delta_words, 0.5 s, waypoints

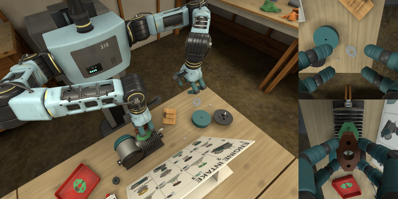R -64 524 268, 0 100 0, 55 0 -84, 24, tips 19 -20 130, 19 21 130, -19 21 130, -19 -20 130. L 137 507 441, 0 100 0, -54 0 84, 38, tips 19 27 112, 19 -27 112, -19 -27 111, -19 27 112. Base. Camera 723, -5 79 61, 100 7 0

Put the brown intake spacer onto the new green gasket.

R down 12 away 1 tipaway 0 close 15t499512496i501478491m501477491r500522491 L right 0 tipaway 0 close 1t500499500i500500500m500500500r500500500 B500500500
